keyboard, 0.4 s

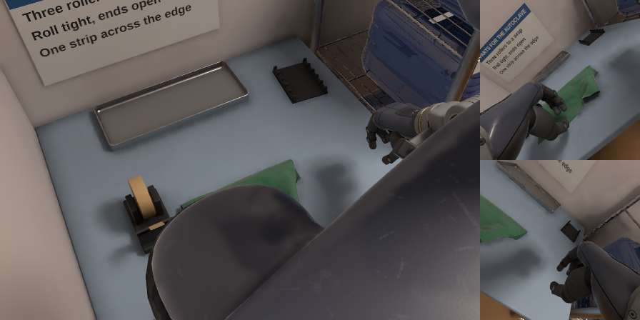R 243 705 578, -5 100 7, -51 -9 86, 12, tips 15 28 124, 15 66 125, 6 44 74, -10 41 66, -21 39 59. L 12 751 452, -10 96 27, 29 29 -91, 15, tips 15 -32 124, 23 -62 125, 6 -62 125, -10 -40 66, -21 -39 59. Base. Camera 1643, -3 78 62, 100 3 0

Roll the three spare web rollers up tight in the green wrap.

L> d16 w3 i3 q7 j1 x1
